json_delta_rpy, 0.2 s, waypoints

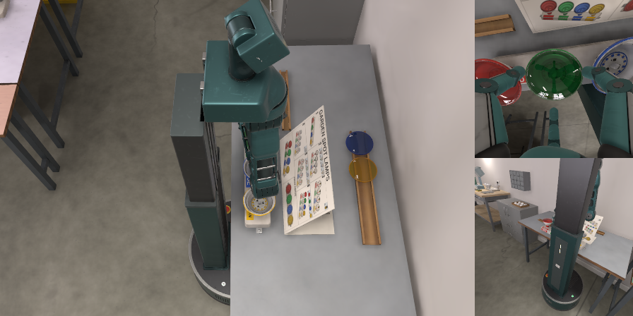R 77 239 169, 0 0 -100, -59 -81 0, 103, tips 0 -61 152, 52 30 153, -52 30 153. Base. Camera 59 -723 1741, -3 47 -88, 100 2 -3

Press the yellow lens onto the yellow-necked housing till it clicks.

{"arm": {"position": {"x": 0.0, "y": 0.0, "z": 14.9}, "rotation": {"roll": -0.1, "pitch": 0.0, "yaw": 0.0}, "grip": 0.84, "thumb": {"thumb_x": 0.0, "thumb_y": -9.9, "thumb_z": 0.0}, "index": {"index_x": 9.2, "index_y": 5.8, "index_z": -0.1}, "middle": {"middle_x": -8.9, "middle_y": 5.6, "middle_z": -0.1}}}
